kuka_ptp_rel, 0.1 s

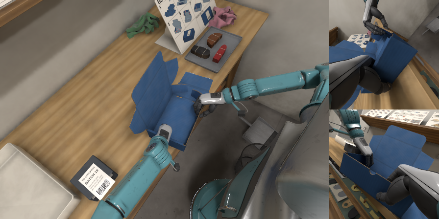R joints -10 61 -18 129 33 -20 34, 393 -197 887, 25 45 -86, 86 31 41, 0, tips 14 29 124, 18 44 123, 6 42 122. L joints 85 23 -108 106 33 -41 28, 467 -21 871, 38 5 -92, -24 97 -5, 20, tips 15 -30 124, 22 -65 126, 4 -64 125. Torso joints 315. Base. Camera 229 172 1628, 35 -36 -87, -81 -58 -8

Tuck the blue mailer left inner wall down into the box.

L: GRIP(17.6)
